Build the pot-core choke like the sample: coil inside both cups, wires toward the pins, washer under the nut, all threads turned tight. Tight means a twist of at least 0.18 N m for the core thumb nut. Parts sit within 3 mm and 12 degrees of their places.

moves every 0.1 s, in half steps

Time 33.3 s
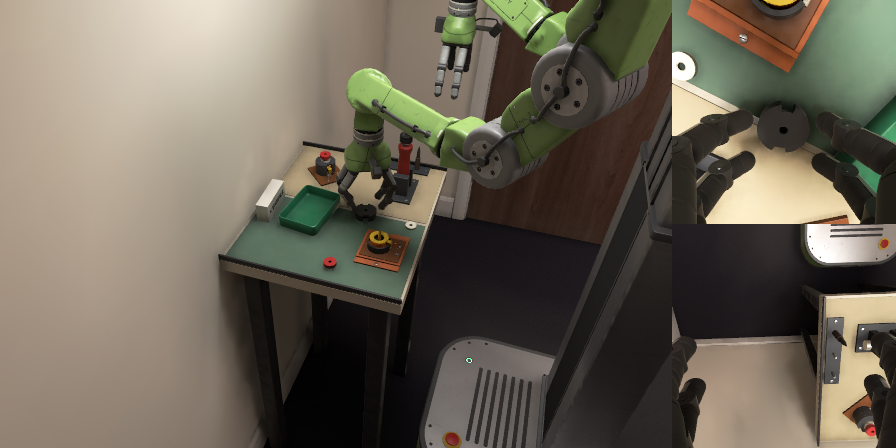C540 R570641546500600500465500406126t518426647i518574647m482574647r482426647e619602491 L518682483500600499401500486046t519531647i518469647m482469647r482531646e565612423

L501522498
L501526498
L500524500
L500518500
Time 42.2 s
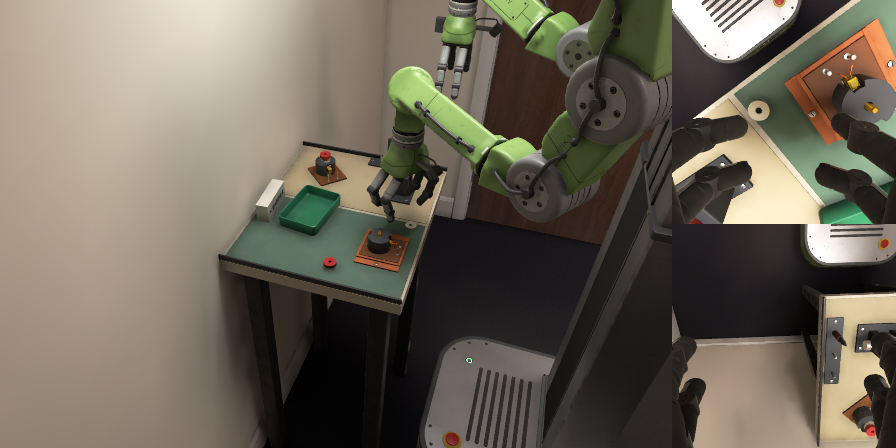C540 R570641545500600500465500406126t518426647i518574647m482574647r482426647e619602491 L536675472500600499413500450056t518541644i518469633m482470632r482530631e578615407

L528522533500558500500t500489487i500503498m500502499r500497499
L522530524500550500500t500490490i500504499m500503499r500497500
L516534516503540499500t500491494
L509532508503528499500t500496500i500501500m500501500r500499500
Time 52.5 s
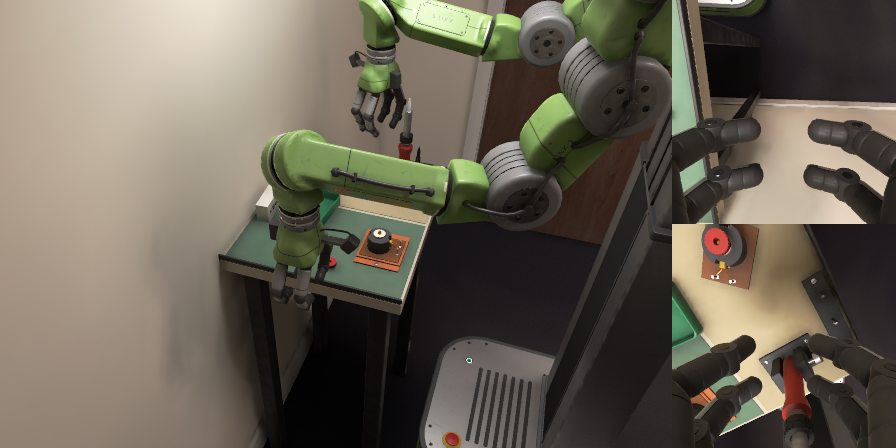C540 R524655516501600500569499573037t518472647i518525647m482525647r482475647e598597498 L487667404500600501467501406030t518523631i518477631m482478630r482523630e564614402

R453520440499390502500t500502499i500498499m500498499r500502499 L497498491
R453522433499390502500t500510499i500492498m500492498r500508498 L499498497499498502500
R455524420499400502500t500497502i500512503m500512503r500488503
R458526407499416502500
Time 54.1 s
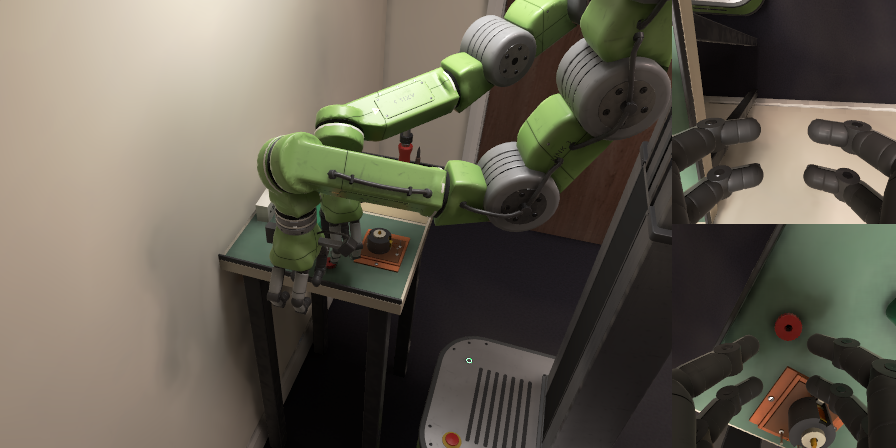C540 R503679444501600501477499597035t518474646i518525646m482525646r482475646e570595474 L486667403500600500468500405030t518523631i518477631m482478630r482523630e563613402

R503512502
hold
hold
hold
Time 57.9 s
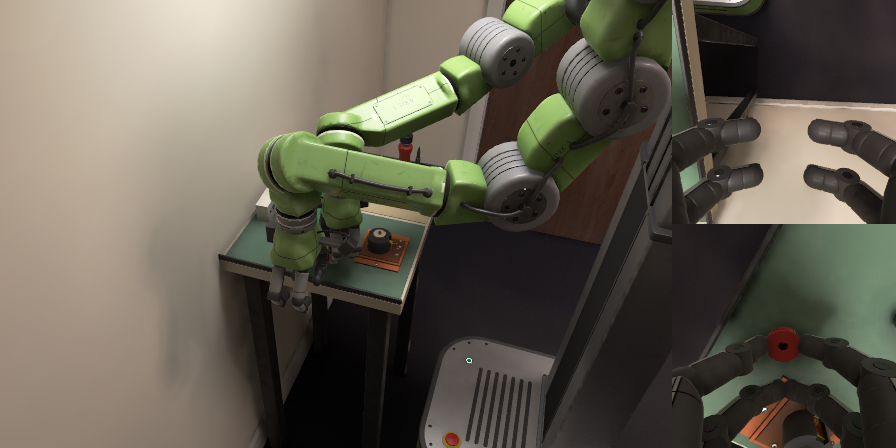C540 R503682445500600500472500596019t518483646i518517646m482506642r482495642e571596475 L487667403500600500468500405030t518523631i518477631m482478630r482523630e564613402

R543444526500462500500t500512496i500483494m500495498r500504498
R563448539500448500500t500509497i500487496m500499500r500501500
R578460549501444498500t500507498i500490497m500502501r500498501
R579474550501446498500t500505498i500492498m500504502r500496502
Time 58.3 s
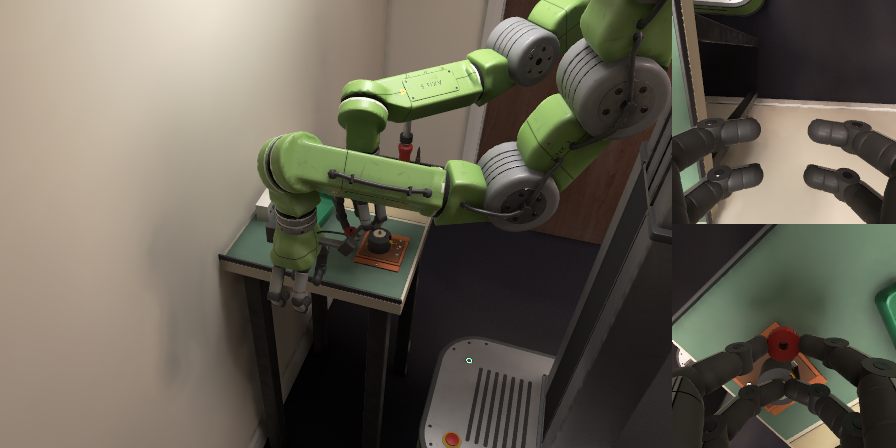C540 R514671452499600500443500582020t518482647i518518646m482507643r482493643e586599482 L487667403500600500468500405030t518523631i518477631m482478630r482523630e563614402

R569492544501456498500t500504499i500494499m500506502r500495502
R554508534501468498500t500503499i500496499m500506502r500494502
R534518520501482498500t500502499i500496499m500505501r500495501
R516520508501492498500m500504501r500496501
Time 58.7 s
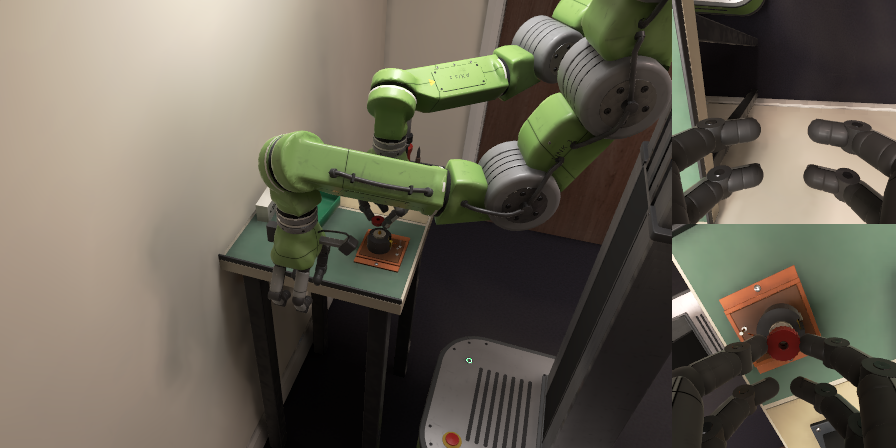C540 R525672459500600500425500566021t518481647i518519647m482513645r482487645e597600487 L487667403500600500468500405030t518523631i518477631m482478630r482523630e563613402

R505514503t500503499i500495498m500501500r500499500
R502506501t500506498i500491497m500496499r500504499
Rt500509497i500487495m500491497r500509497
Rt500510496i500486495m500491496
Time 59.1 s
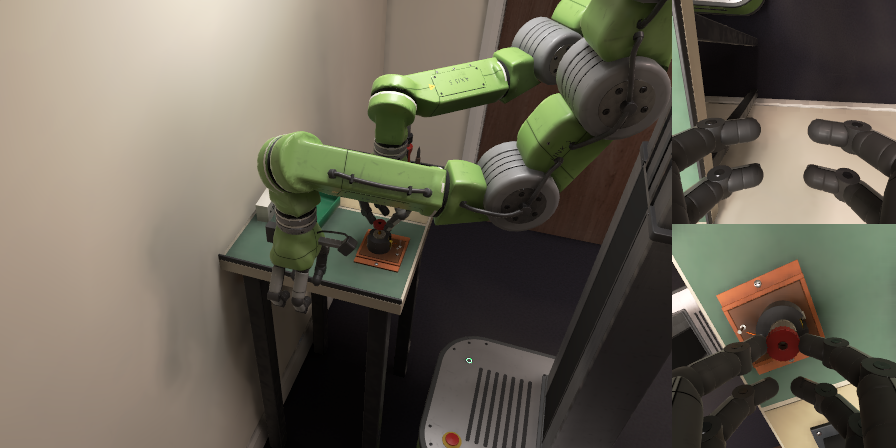C540 R526674459500600500424500565020t518482646i518518646m482511644r482489644e597601487 L487667403500600500468500405030t518523631i518477631m482478630r482523630e563613402

Rt500510497m500494498r500506498
R502500501500496500500t500508498i500489497m500499500r500501500
R501500503500490500500t500507498i500490497m500502501r500499501
R498502503500482500500t500506498i500492497m500503501r500497501
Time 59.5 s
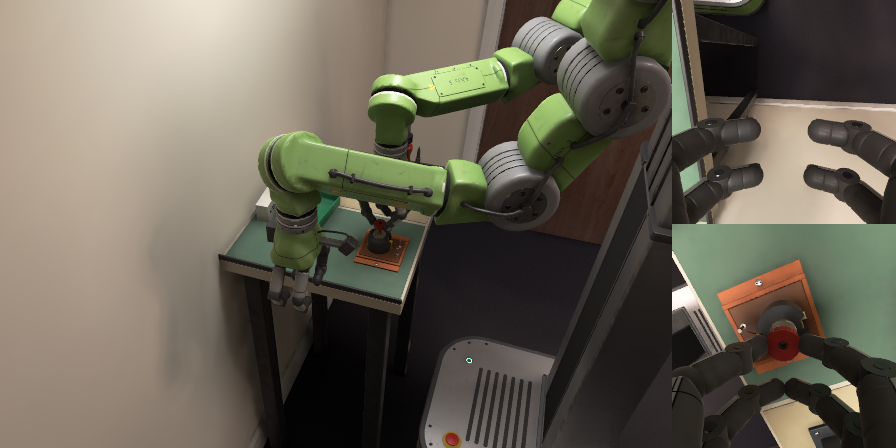C540 R526674459500600500422500563020t518482647i518518646m482507643r482493643e597601487 L487667403500600500468500405030t518523631i518477631m482478630r482523630e563613402

R498504503500472500500t500505499i500493498m500504502r500495502
R498506503500470500500t500504499i500495499m500505502r500495502
R501508503499474502500t500503499i500496499m500505502r500495502
R502508501499484502500t500503499m500504501r500496501
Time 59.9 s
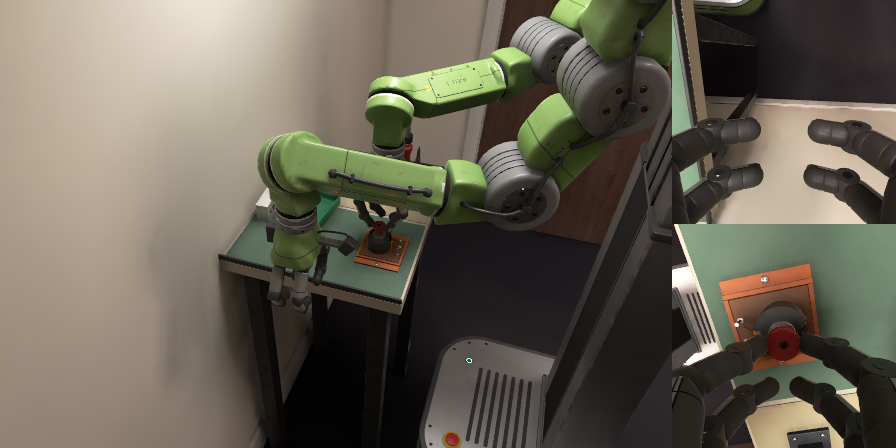C540 R525675460500600500412500547021t518482647i518519647m482512645r482488645e596600487 L487667403500600500468500405030t518523631i518477631m482478630r482523630e563613402

R503506502t500502499i500496499m500503501
R502502501500498500500i500497499r500498500
hold
Rt500504499i500495499m500499500r500501500
Rt500506498i500493498m500497499r500504499
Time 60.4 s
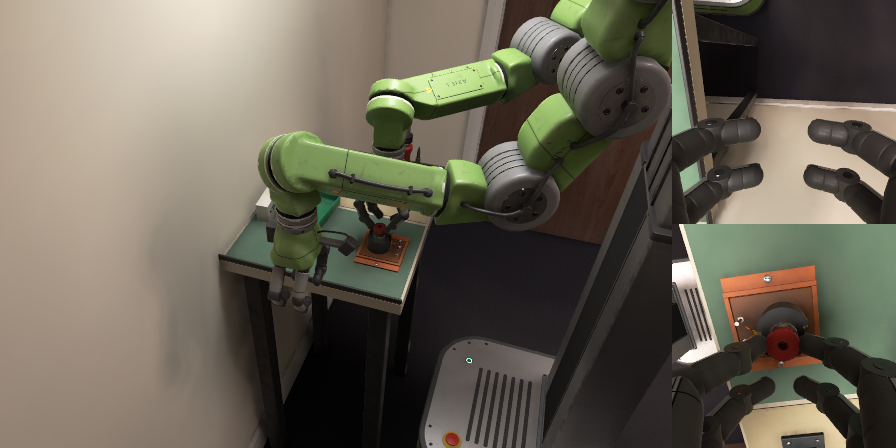C540 R525676460500600500410500544022t518481647i518518647m482515646r482485646e596601487 L487667403500600500468500405030t518523631i518477631m482478630r482523630e563613402

Rt500507498i500492497m500495498r500505498
R506500499500528500500t500506498i500493498m500497499r500503499
R512500493500574500500t500505498i500494498
R515500488500610500500t500504499i500495499m500501501r500498501
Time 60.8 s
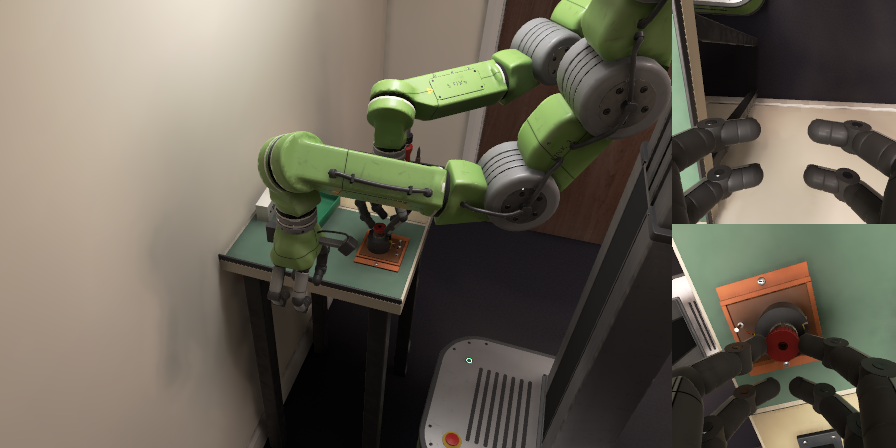C540 R526676459500600500422500563021t518481647i518518646m482511645r482489645e597601487 L487667403500600500468500405030t518523631i518477631m482478630r482523630e563613402

R513500484500624500500m500502501
R509500482500626500500i500495499
R506498480500626500500t500504499i500496499m500502500r500498500
R501500481500628500500t500503499m500502500
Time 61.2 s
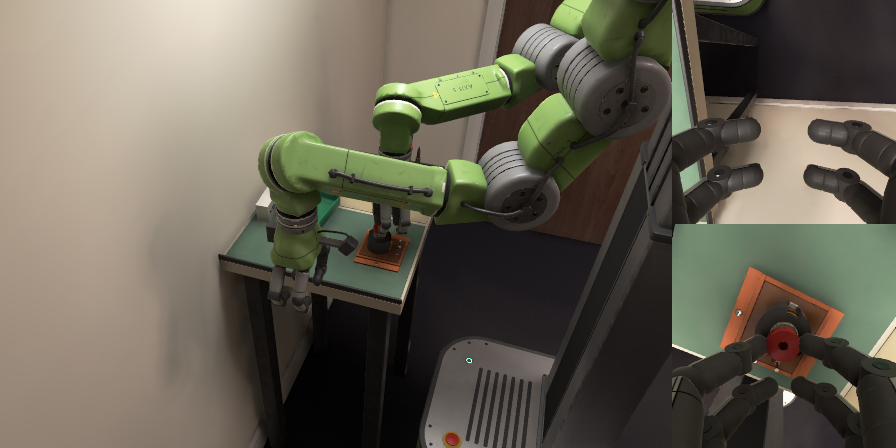C540 R528676456500600500499500600021t518481647i518518647m482513646r482487645e598604486 L487667403500600500468500405030t518523631i518477631m482478630r482523630e563613402

R498500482500628500500i500497499m500502500r500498500
R494500484500626500500r500498501e487500491
R490500486500626500500t500504499i500495498m500499500r500501500
R485500490499628502500t500506498i500492498m500496499r500504499
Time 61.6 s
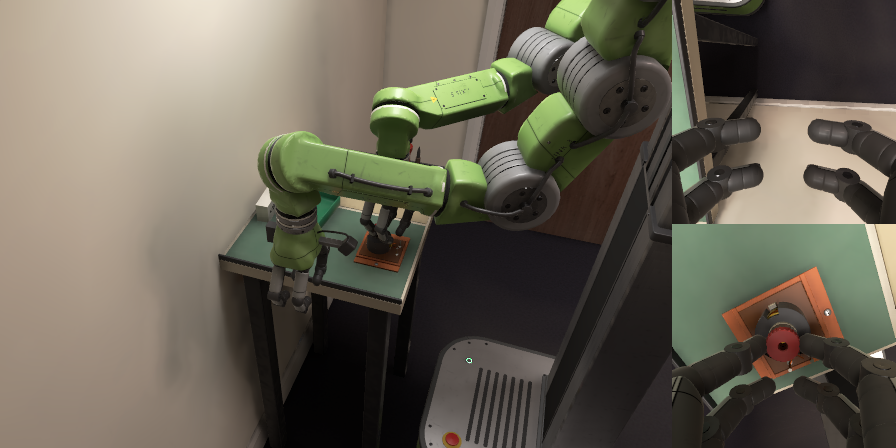C540 R526676452500600500578500563021t518481647i518518647m482515646r482485646e595604484 L487667403500600500468500405030t518523631i518477631m482478630r482523630e563613402

R484498494499626502500
R482498498500626500500i500492498
R482500502500626500500i500493498m500500499r500501500
R483500508500628500500t500504499i500495499m500502501r500498501
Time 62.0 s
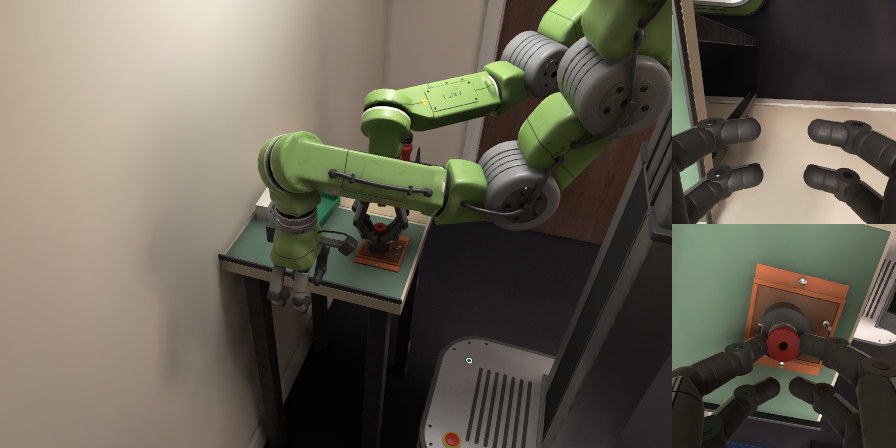C540 R522676451500600500598500479021t518482647i518518647m482511645r482489645e592606483 L487667403500600500468500405030t518523631i518477631m482478630r482523630e563613402

R485498512500628500500t500503499m500503501r500497501
R488498514500628500500i500496499m500503501r500497501
R492500516500626500500t501502500m500503501r500497501
R495500518499626502500i500497499
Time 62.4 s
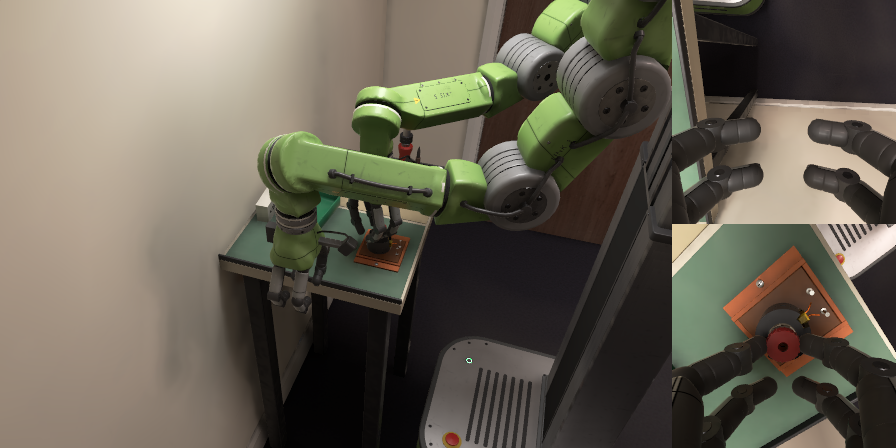C540 R519676453501600500545500411022t518481647i518519647m482514646r482486646e590607483 L487667403500600500468500405030t518523631i518477631m482478630r482523630e563613402

R498500521500626500500t501503499i500496498r500499500
R503498521500626500500t500503499i500497499r500499500
R508498520500626500500
R512500518502626501500
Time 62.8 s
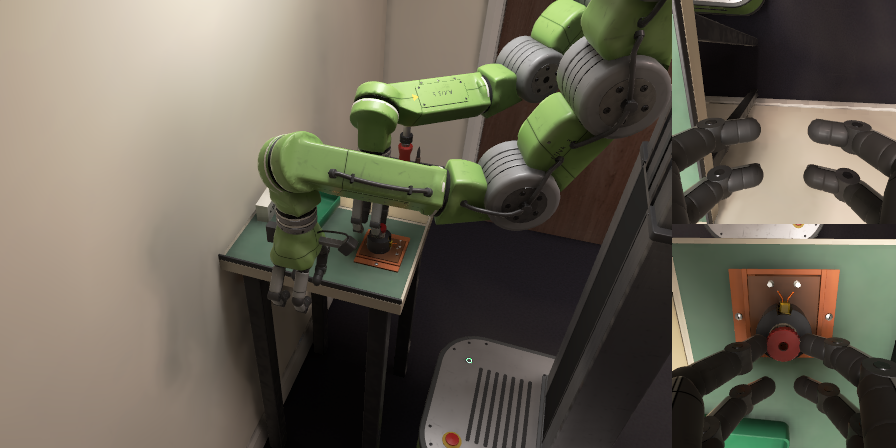C540 R519676458500600500459500409022t518481647i518519647m482515646r482485646e591609485 L487667403500600500468500405030t518523631i518477631m482478630r482523630e564613402

R516498516500626500500i500496499
R518498512500626500500
R521500509500628500500r500501500
R516500506500600500500
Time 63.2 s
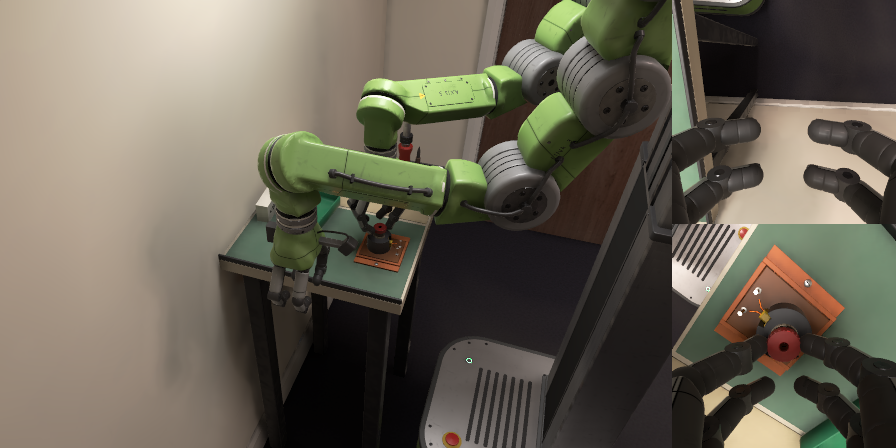C540 R521676460500600500407500465022t518481647i518519647m482515646r482485646e595611486 L487667403500600500468500405030t518523631i518477631m482478630r482523630e563613402

R509498504500552500500
hold
R502500501r500499500 L502498501
Rt500502499
